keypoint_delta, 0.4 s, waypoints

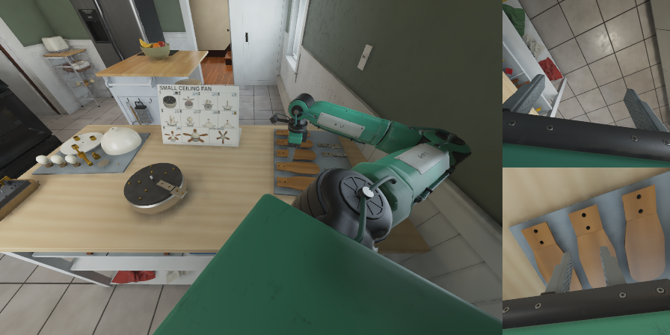R 169 464 546, -1 100 0, 23 1 97, 38. L -616 204 -215, 0 100 0, -57 0 -82, 110. Base. Head -55 45. Camera 570, 0 71 71, 100 0 0

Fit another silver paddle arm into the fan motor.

R632517547506500500499500501 L500500500 B500500500
